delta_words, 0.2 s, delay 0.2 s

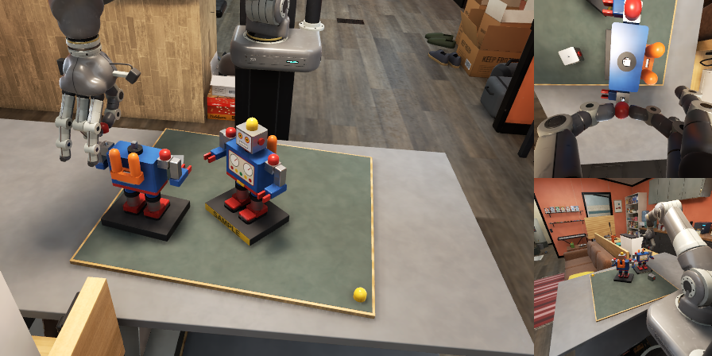R -328 504 810, 1 100 1, -23 1 -97, 19, tips 0 -24 158, 30 94 176, 0 18 159, -30 95 176. Base. Camera 752, 3 60 80, 100 -5 0

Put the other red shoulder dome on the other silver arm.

R right 1 down 14 near 2 tipaway 0 close 15t500504498i500500500m500494498r500500500 B500500500
